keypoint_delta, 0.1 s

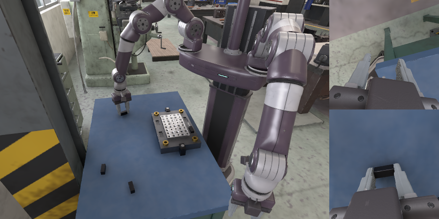R -226 627 864, -1 100 0, 86 1 51, 39. L 236 559 269, 0 100 0, -96 1 28, 52. Base. Camera 649, 1 58 82, 100 -2 0

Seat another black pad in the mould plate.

R507484492511500502491500498 L500500500500500500500500500 B500500500
